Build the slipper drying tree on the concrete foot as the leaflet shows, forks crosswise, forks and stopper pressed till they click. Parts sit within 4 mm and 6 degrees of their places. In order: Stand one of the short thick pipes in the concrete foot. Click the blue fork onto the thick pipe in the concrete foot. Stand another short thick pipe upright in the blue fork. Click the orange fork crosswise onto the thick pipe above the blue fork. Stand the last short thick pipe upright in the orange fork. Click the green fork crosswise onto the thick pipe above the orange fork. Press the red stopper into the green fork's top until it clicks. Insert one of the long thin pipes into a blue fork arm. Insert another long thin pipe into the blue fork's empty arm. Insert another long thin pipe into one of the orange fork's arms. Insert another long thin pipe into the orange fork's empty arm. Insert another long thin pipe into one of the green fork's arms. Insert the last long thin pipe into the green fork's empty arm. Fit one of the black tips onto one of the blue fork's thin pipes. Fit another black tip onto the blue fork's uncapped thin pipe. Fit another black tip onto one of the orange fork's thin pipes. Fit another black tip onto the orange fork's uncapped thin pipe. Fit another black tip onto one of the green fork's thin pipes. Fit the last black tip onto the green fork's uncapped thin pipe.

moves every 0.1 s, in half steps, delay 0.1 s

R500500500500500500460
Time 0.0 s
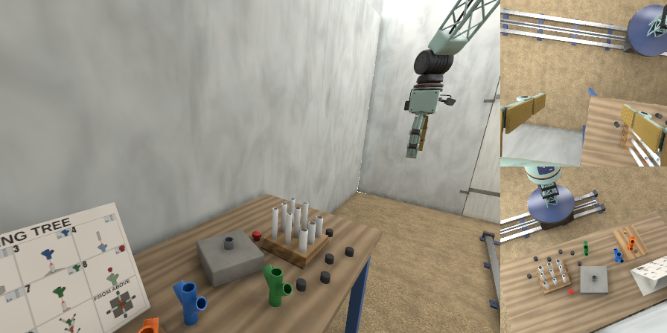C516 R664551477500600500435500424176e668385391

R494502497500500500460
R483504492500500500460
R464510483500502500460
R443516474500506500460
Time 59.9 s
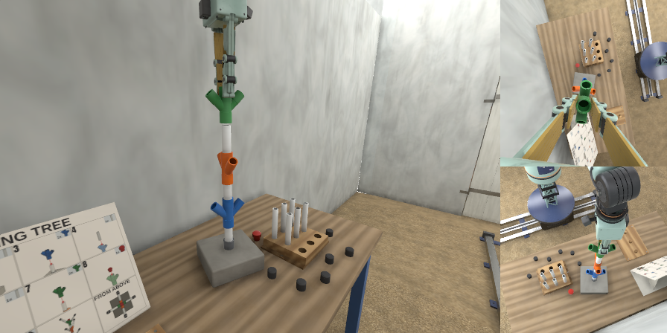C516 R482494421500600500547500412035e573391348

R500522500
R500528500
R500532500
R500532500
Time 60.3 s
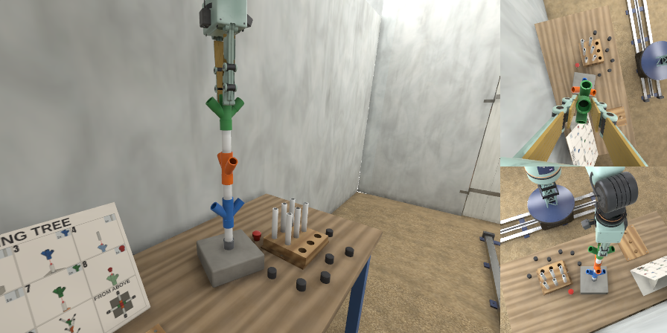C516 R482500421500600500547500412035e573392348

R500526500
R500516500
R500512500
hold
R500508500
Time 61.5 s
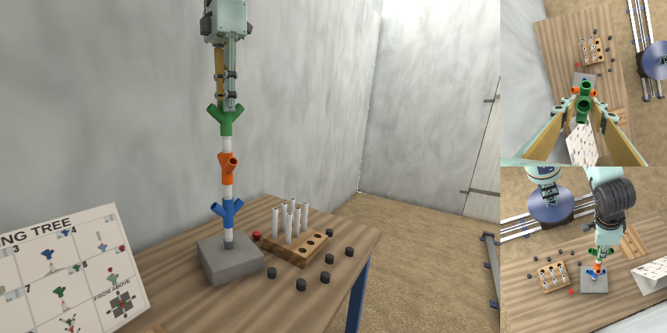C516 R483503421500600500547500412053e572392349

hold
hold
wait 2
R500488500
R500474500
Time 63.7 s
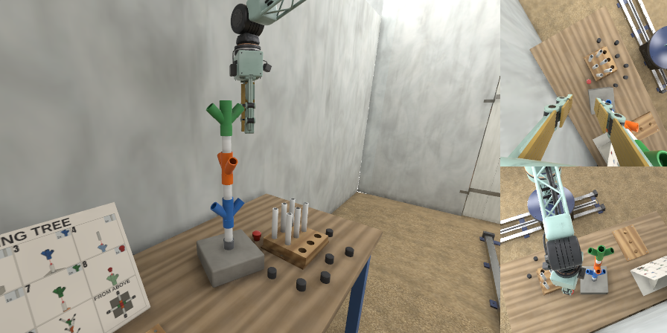C516 R498528464500600498519498402058e575424378

R516612498504514501500
R515614494504514501500
R514610488502514500500
R514610486502516500500
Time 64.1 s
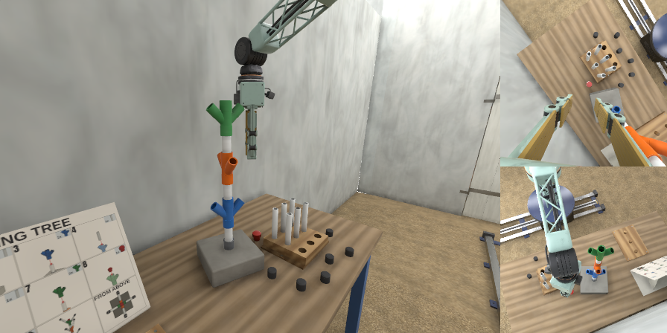C516 R501551463500600499509499400058e574428380

R514614484502516500500
R512610483502514502500
R510608485502514502500
R512610485502514500500
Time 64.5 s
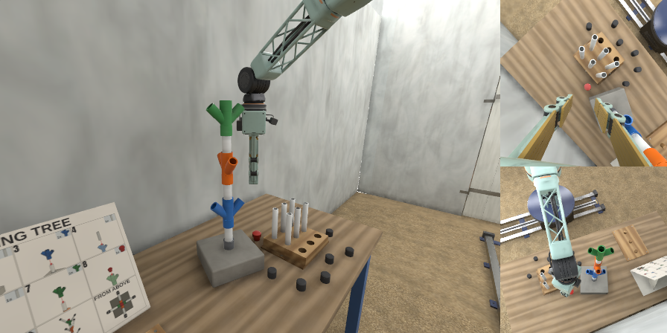C516 R504574460500600499498499400058e572435382

R512612485502514500500
R510610487502514500500
R510610487502514502500
R508608489500514502500
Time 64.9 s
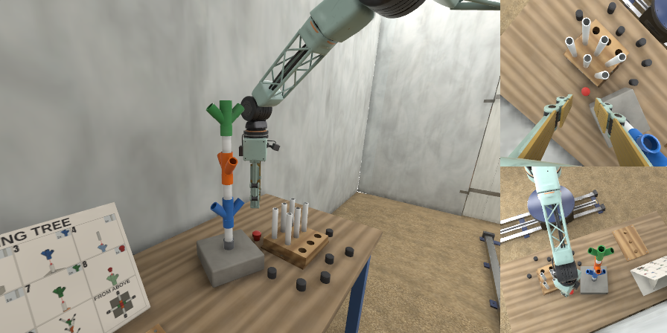C516 R506598457501600500488500401058e570446384

R507596491502512502500
R505582495
R503560496502502500500
R502542500
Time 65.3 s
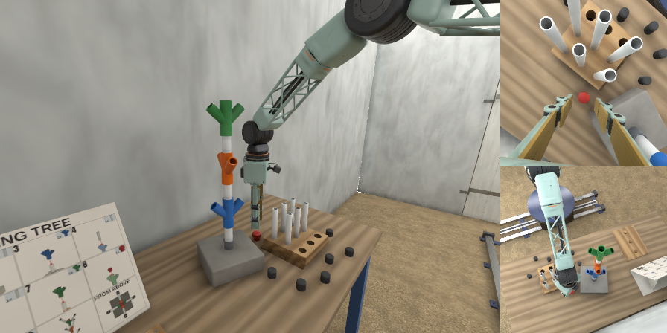C516 R507615456500600500482500402058e568457386

R500524498
R500512500
hold
hold
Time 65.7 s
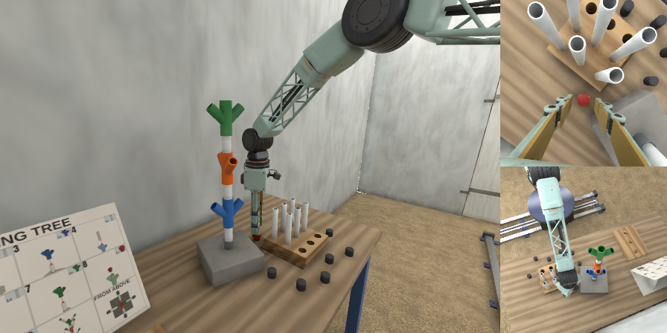C516 R507619456500600500482500402058e568460386

hold
R500506500
R500516500500502500500
R500528498
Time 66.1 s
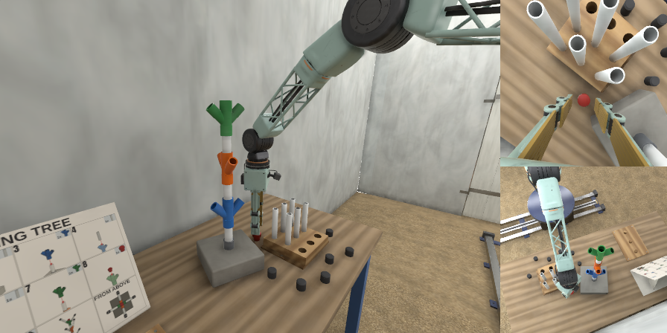C516 R507620456500600500482500402058e568461387

R500532500
R500528500
R500518500
hold
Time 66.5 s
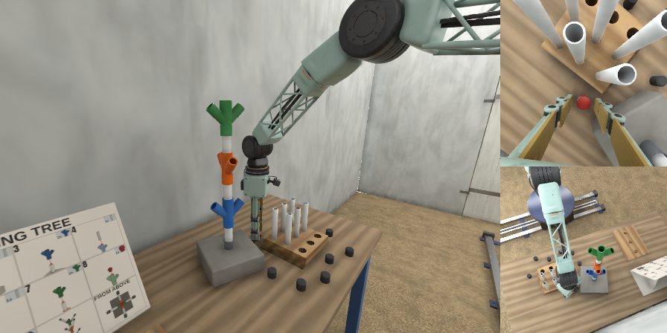C516 R507625455501600500481500402058e567466387

R500500500
hold
R500500500500500500460
R500500500500500500460
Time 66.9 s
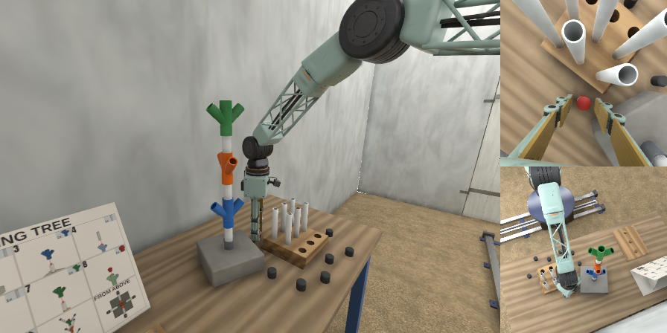C516 R507625455500600500481500402058e567466387

R500500500500500500460
R500500500500500500460
R500500500500500500460
hold
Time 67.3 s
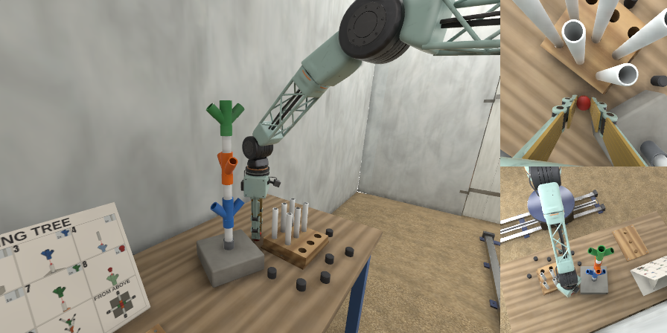C516 R507625455500600500481500402034e567466387

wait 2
R500488500
R500474500
R502446498
R503426496
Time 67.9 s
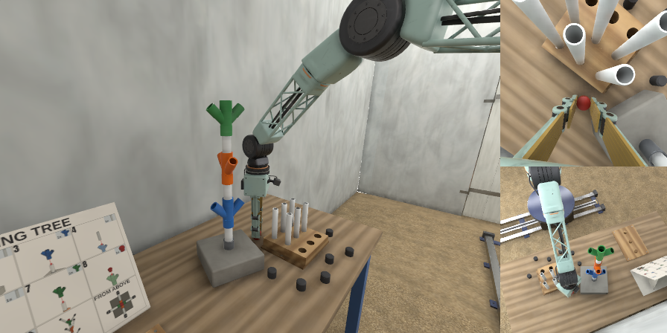C516 R507622455500600500481500402034e568460386

R504402497
R505390495498502500500
R507384493
R507382493496502497500
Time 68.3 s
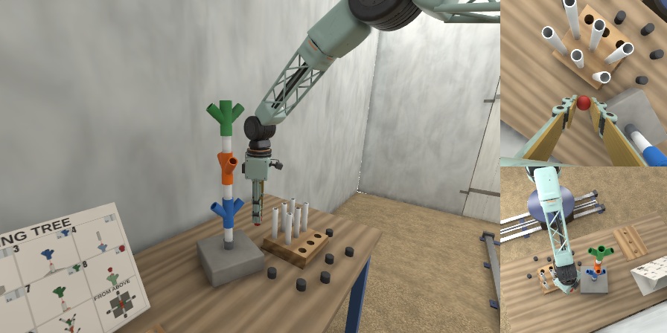C516 R508602454499600502481501402034e571441383

R507384493497502496500
R509384493496504497500
R509384491
R509384491496502497500
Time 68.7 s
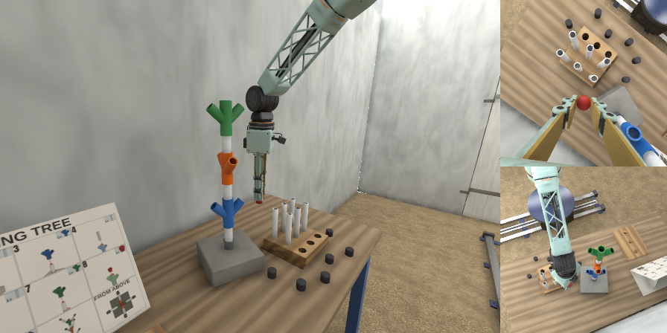C516 R510578453499600501479501402034e575424378

R509382491496502497500
R509384491497504496500
R509384489
R508384487498502498500
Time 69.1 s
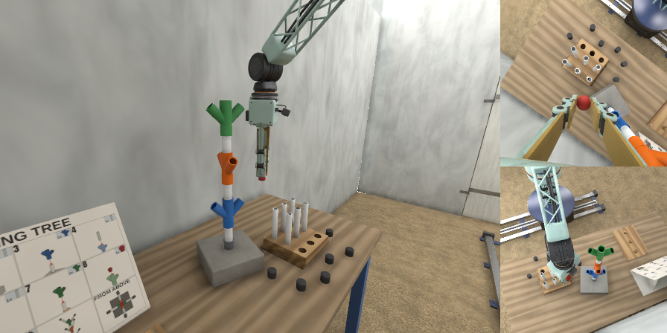C516 R512554451499600501477501403034e580409372

R506384485498502498500
R502386484
R496386483496504497500
R491388479
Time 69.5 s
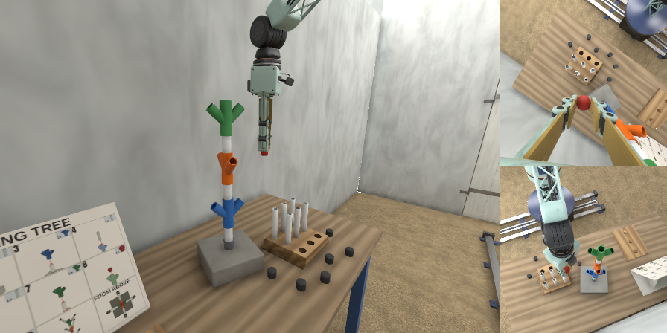C516 R513530448499600501476501403034e585396366

R485388474
R478388471498502498500
R468394466
R459400460498502498500
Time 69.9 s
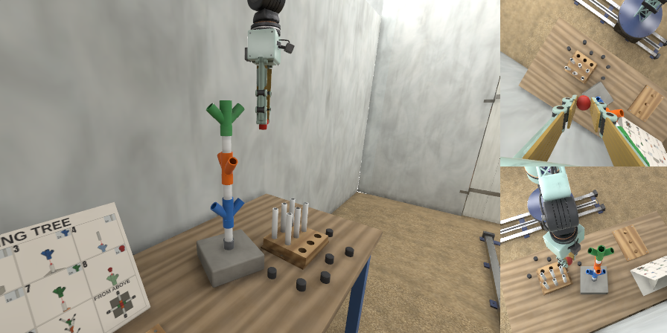C516 R509507442500600501474501404034e587387358

R446412453498504500500
R434422447
R425436444498502500500
R421450441
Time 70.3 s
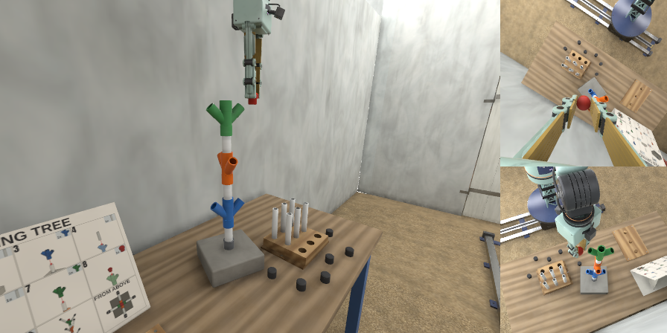C516 R498489433499600501472501404034e582385351

R428468446498502500500
R439486456
R457508470
R476524483
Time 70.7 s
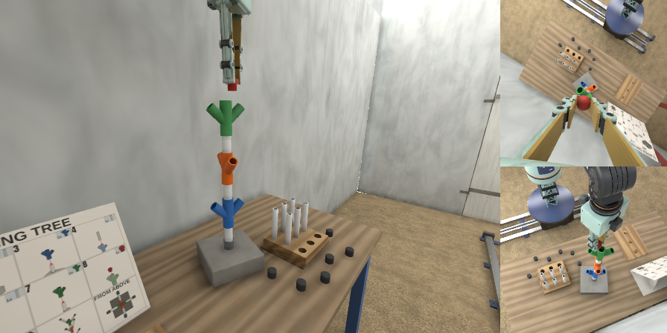C516 R485483422500600501471501404034e575389347

R489522492
R496514497
hold
hold
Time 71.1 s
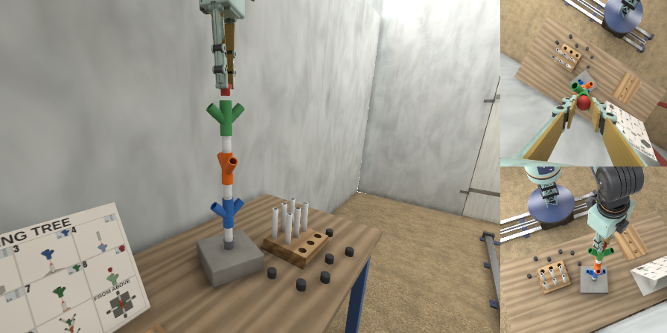C516 R483487421500600500471500404034e574389347

hold
hold
R498508500
R498516500500500502500
R500520500
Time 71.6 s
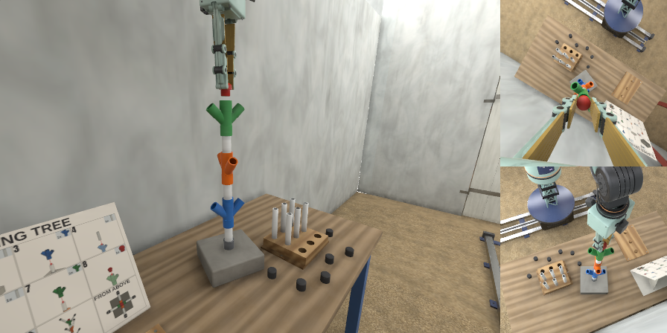C516 R482488421500600500471500404034e574390347

R502518500
R500522500
R500530500
R500528500
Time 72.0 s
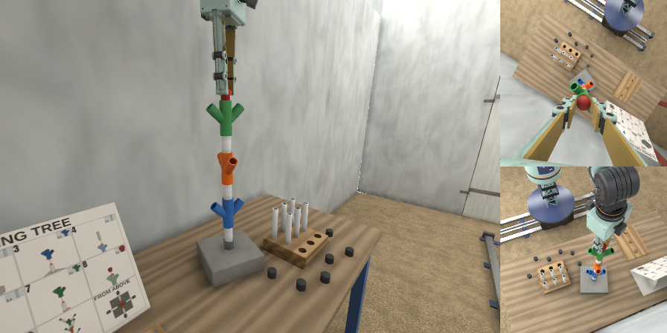C516 R483493421499600500471500404034e574390348

R500518500
hold
hold
R498508502
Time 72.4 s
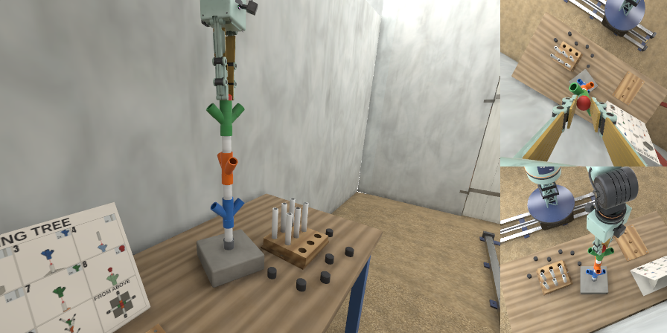C516 R483495421499600500471500404034e574390348

R498504502
hold
R500504500
hold
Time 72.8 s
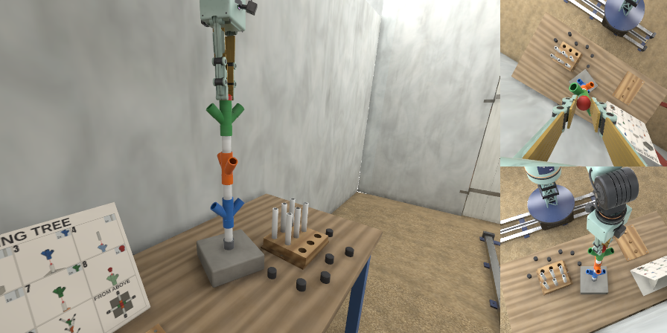C516 R483495421499600500471500404034e574390348

hold
R498504500500500502518
hold
hold
hold
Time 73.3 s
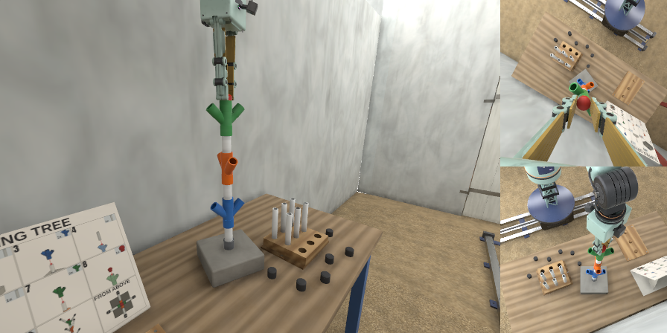C516 R483495421499600500471500404040e574390348

R502498500500500500500
hold
hold
hold
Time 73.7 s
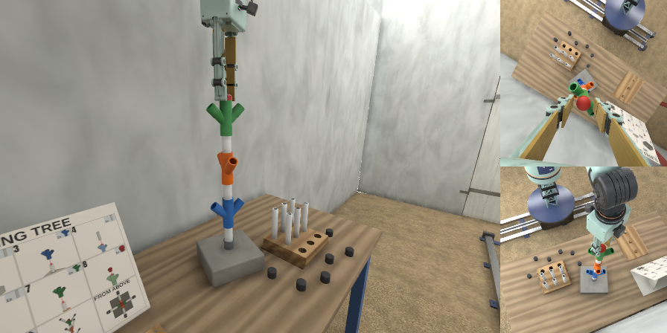C516 R483495421499600500471500404052e574390348

R500488500
R502476502
R513462508
R530462514500498502492
R561480526499496504500
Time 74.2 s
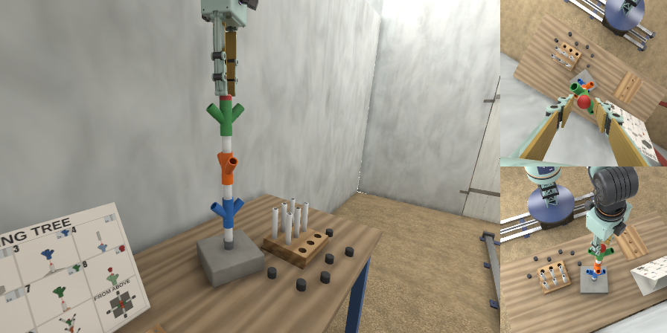C516 R484490422499600500471500404052e577387347

R584502537501494508500
R597526543501492510500
R599536543501490510500
R595548543501490510500
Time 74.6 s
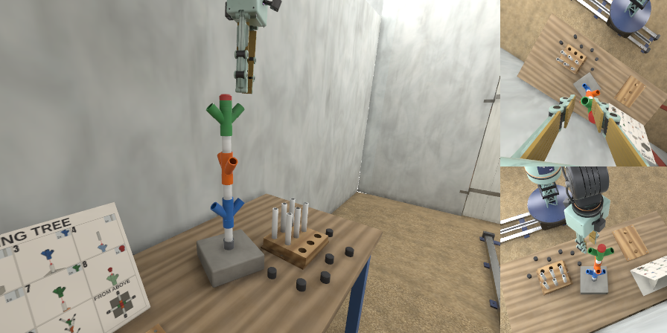C516 R501492429493600500476499403044e591377349

R589558542501490508500
R582570539501490508500
R570582533503490508500
R557596530503490510500
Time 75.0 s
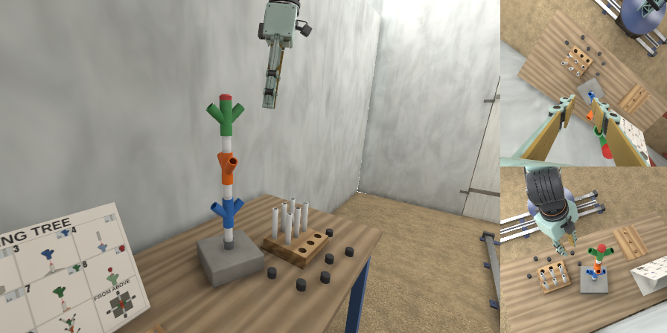C516 R519504438486599500483497401044e601374355

R543604526503490510500
R530610520503490510500
R518610514503490508500
R505614509503490508500
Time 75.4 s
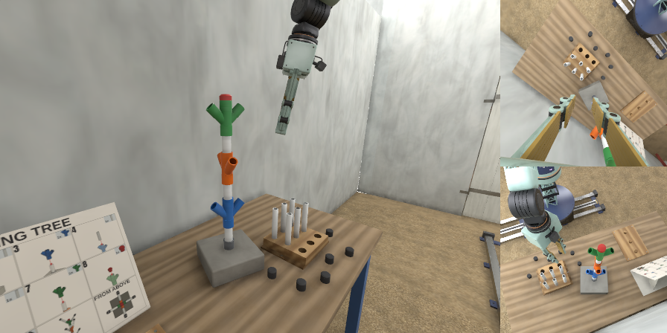C516 R527526442478598499491497400044e603380364

R495618509503490510500
R493618505503490510500
R493616505502490512500
R492616503502490512500
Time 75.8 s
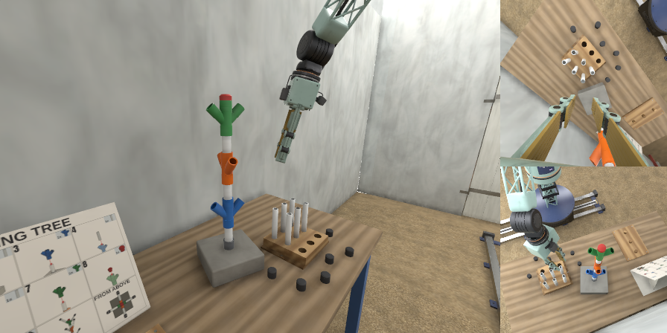C516 R527550444472596498499498400044e600392374

R492616503504492513500
R492614503504492513500
R494610503503492510500
R496598503
